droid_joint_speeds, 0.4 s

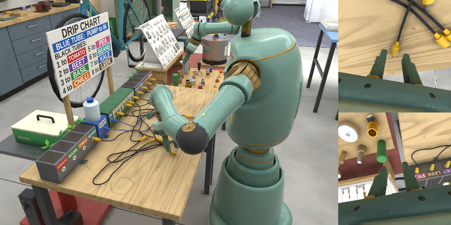R joints 122 86 -102 133 105 -92 76, 456 -360 155, 42 0 -91, 0 100 1, 30. L joints 62 69 -60 132 134 -138 -100, 334 327 36, -25 16 -95, -54 -84 0, 31. Torso joints 230. Base. Camera 75 1173 692, 26 -83 -49, -96 -29 -2

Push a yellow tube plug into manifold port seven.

[0.00, 0.00, 0.00, 0.00, 0.00, 0.00, 0.00, 0.73, -0.17, -0.04, 0.03, -0.06, -0.23, 0.11, -0.13, 0.72, 0.000, 0.000, 0.000, 0.000]
